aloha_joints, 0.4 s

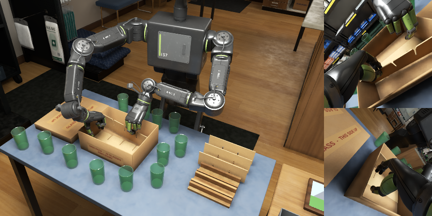R joints 90 30 -124 57 -45 93 23, 483 -251 80, -2 15 -99, -99 16 5, 47, tips 15 16 124, 24 77 125, 6 78 125, -10 40 66, -21 39 60. L joints 62 9 -88 106 24 -88 78, 435 -84 94, 3 1 -100, -96 27 -2, 0, tips 14 -41 124, 23 -54 125, 6 -54 125, -10 -41 57, -21 -41 52. Torso joints 466. Base. Camera 1361 344 981, -77 -24 -60, -32 95 3
[1.083, 0.163, -1.537, 1.845, 0.416, -1.527, 1.359, 0.00, 0.014, -0.041, 0.124, 0.023, -0.054, 0.125, 0.006, -0.054, 0.125, -0.010, -0.041, 0.057, -0.021, -0.041, 0.052, 1.563, 0.518, -2.159, 0.990, -0.783, 1.625, 0.405, 0.49, 0.015, 0.016, 0.124, 0.024, 0.077, 0.125, 0.006, 0.078, 0.125, -0.010, 0.040, 0.066, -0.021, 0.039, 0.060, 0.466, 0.000, 0.000, 0.000]

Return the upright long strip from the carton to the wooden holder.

[1.148, 0.161, -1.463, 1.906, 0.505, -1.602, 1.316, 0.00, 0.016, -0.053, 0.120, 0.022, -0.048, 0.123, 0.006, -0.049, 0.123, -0.010, -0.042, 0.056, -0.021, -0.042, 0.051, 1.561, 0.516, -2.159, 0.987, -0.783, 1.626, 0.404, 0.49, 0.015, 0.016, 0.124, 0.024, 0.077, 0.125, 0.006, 0.078, 0.125, -0.010, 0.040, 0.065, -0.021, 0.039, 0.060, 0.466, 0.000, 0.000, 0.000]
